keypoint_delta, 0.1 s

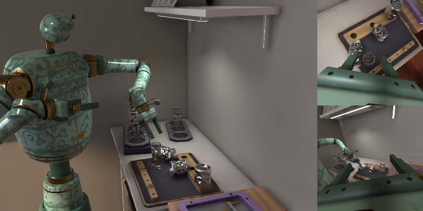R -256 325 1086, 75 8 66, 66 -12 -74, 110. L -30 613 1504, 45 85 -27, -52 0 -86, 67. Base. Camera 784, -1 30 95, 100 3 0

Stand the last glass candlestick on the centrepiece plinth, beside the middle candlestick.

R500500501 L499519497498501500500501498 B500500500
